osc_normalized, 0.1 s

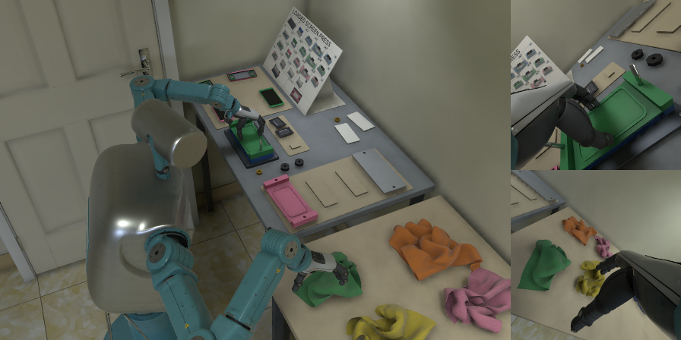R 474 -370 193, 0 0 -100, 100 0 0, 96, tips 15 -12 123, 21 106 124, 4 106 125. L 475 422 54, 1 -3 -100, -98 -19 -1, 60, tips 15 -9 124, 21 -83 126, 4 -86 125. Base. Camera 163 -1114 1318, 15 72 -68, 97 -23 -2

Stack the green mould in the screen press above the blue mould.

[0.000, 0.000, 0.000, 0.000, 0.000, 0.000, -1.00, 0.000, 0.000, 0.000, 0.000, 0.000, 0.000, 0.000, 0.000, 0.000, 0.000, 0.000, 0.000, 0.000, 0.000, 0.000, 0.05, 0.000, 0.000, 0.000, 0.000, 0.000, 0.000, 0.000, 0.000, 0.000, 0.000, 0.000, 0.000]
